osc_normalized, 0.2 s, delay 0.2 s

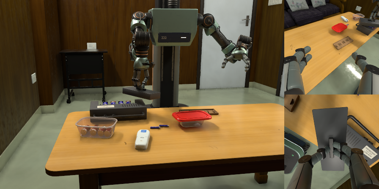R 626 -300 148, 0 -2 -100, 64 -77 1, 6, tips 0 -12 145, 12 11 146, -12 11 147. L 541 237 223, 63 -53 -56, -64 -77 0, 106, tips 0 62 145, 12 -61 147, -12 -61 147. Base. Camera 1864 -473 420, -96 14 -24, 14 99 0

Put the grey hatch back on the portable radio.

[-0.048, -0.251, -0.011, -0.018, 0.017, 0.446, 1.00, 0.000, 0.000, 0.000, 0.000, 0.000, 0.000, 0.000, 0.000, 0.000, 0.000, 0.000, 0.000, 0.000, 0.000, 0.000, -0.69, 0.000, 0.000, 0.000, 0.000, 0.000, 0.000, 0.000, 0.000, 0.000, 0.000, 0.000, 0.000]
